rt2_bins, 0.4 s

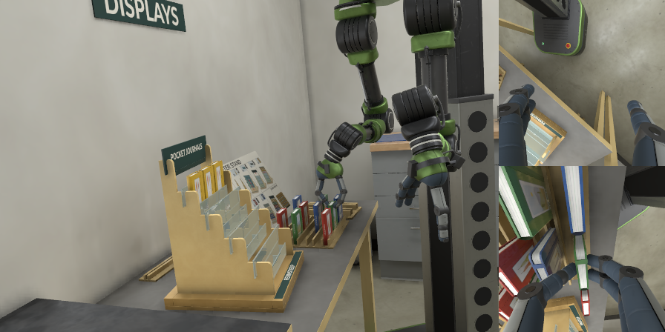R 272 -96 107, 10 23 -97, -84 54 4, 9, tips 0 -13 145, 12 13 147, -12 13 146. L 281 462 206, 0 -26 -97, 0 97 -26, 126, tips 0 75 145, 12 -74 147, -12 -74 147. Base. Camera 793 1304 504, -18 -97 -16, -97 20 -11

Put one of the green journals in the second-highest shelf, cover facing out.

0 130 129 171 118 126 129 255 128 128 128 128 127 127 128 128 128 128 128 128 128 128 128 0 128 128 128 128 128 128 128 128 128 128 128 128
